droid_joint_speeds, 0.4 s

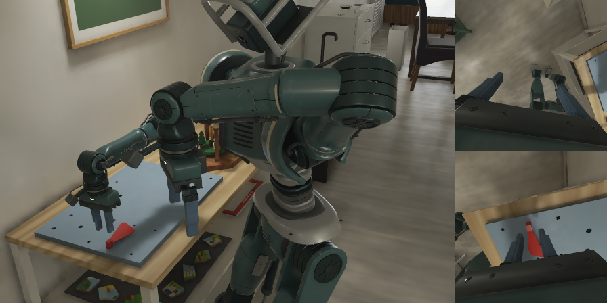R joints 40 40 -53 94 -124 92 -5, 453 -229 851, -2 3 -100, 71 -70 -3, 31. L joints -17 127 33 127 -55 77 -131, 329 256 1158, 0 0 -100, 0 -100 0, 110. Torso joints 463. Base. Camera 492 959 1613, -31 -85 -42, -94 35 -3

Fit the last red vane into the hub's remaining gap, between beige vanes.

[-0.12, -0.06, -0.09, -0.17, -0.12, -0.23, -0.05, 0.72, 0.00, 0.00, 0.00, 0.00, 0.00, 0.00, 0.00, 0.00, 0.000, 0.000, 0.000, 0.000]
